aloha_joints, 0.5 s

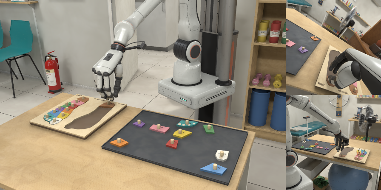R joints 2 -4 128 28 26 -53, 562 49 75, 2 3 -100, 96 27 2, 16, tips 22 48 177, 34 85 178, 9 85 178, -14 57 94, -30 56 84. Torso joints 348. Camera 1141 1082 588, -53 -74 -40, -80 60 -4
[0.043, -0.065, 2.242, 0.490, 0.449, -0.921, 0.12, 0.022, 0.048, 0.177, 0.034, 0.085, 0.178, 0.009, 0.085, 0.178, -0.014, 0.057, 0.094, -0.030, 0.056, 0.084, 0.348]

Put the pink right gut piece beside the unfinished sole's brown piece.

[-0.296, -0.074, 2.235, -0.142, 0.369, -0.005, 0.12, 0.022, 0.048, 0.177, 0.034, 0.085, 0.178, 0.009, 0.086, 0.178, -0.014, 0.057, 0.093, -0.030, 0.056, 0.084, 0.348]
